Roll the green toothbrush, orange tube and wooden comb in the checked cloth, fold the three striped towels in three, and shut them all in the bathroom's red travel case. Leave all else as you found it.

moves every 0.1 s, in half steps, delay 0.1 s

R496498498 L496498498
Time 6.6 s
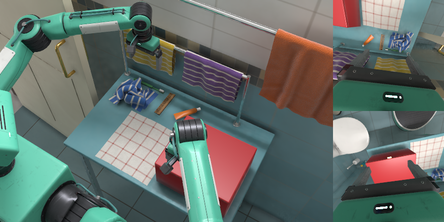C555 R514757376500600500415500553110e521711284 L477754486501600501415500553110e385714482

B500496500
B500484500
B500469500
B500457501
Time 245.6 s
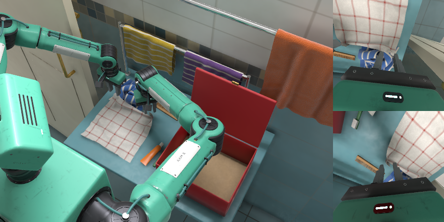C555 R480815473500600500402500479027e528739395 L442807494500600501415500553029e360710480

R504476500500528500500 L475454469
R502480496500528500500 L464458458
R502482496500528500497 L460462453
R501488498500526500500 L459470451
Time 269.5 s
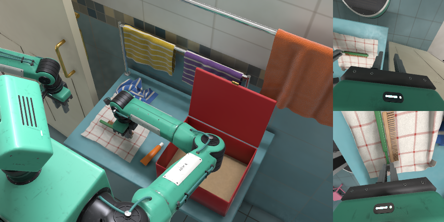C555 R458822448500600500550500587010e529752389 L396792460500600500415500552032e308707461

hold
hold
R502502496
R500508496
R500512496
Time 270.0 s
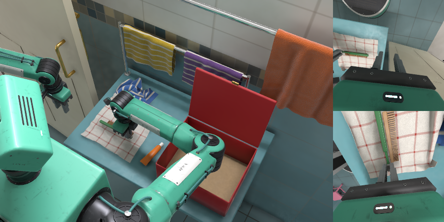C555 R458822448500600500550500587010e529753389 L396792460500600500415500552032e308707461

R500514496
R499516497
R499514497
R501508498
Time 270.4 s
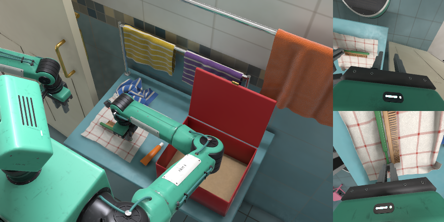C555 R458826447500600499549501587010e528754388 L396792460500600500415500552032e308707461

R502506496
hold
hold
hold
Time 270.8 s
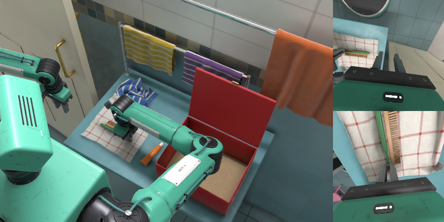C555 R458827447500600500549500587010e528755388 L396792460500600500415500552032e308707461

R499498497501500498511
hold
hold
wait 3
R503482499
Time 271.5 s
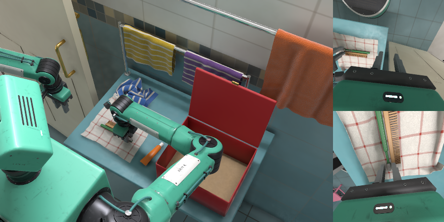C555 R458827447501600500549500587021e528755388 L396792460500600500415500552032e308707461

R503466497501502503503
R504458495
R507460494500498500500
R510468493500494500500
